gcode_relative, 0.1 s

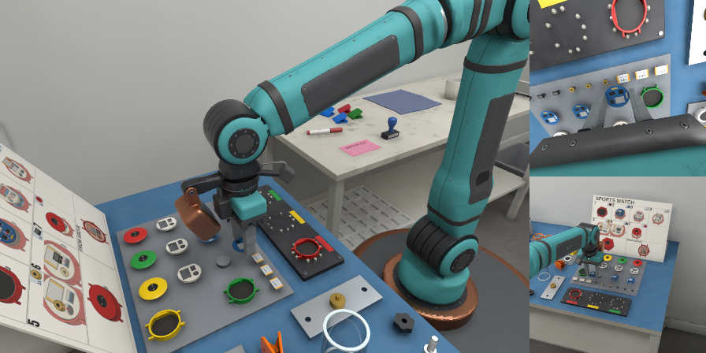R 616 50 860, 0 0 -100, -20 98 0, 39. Camera 707 527 1302, -23 -82 -53, -96 29 -3

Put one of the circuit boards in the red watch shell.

G91 G1 X-23.1 Y4.2 Z-1.0 A0.0 B-0.1 C-0.5 S36.2
